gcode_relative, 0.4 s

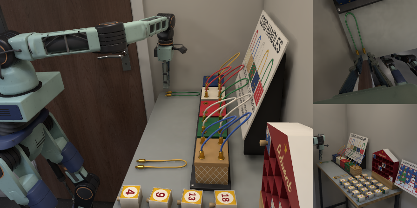R 488 375 70, -8 0 -100, 1 -100 0, 21. Base. Camera 725 -816 584, -22 86 -45, 98 19 -11

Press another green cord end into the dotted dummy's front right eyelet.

G91 G1 X8.8 Y0.9 Z-15.5 A0.0 B0.0 C0.3 S21.1
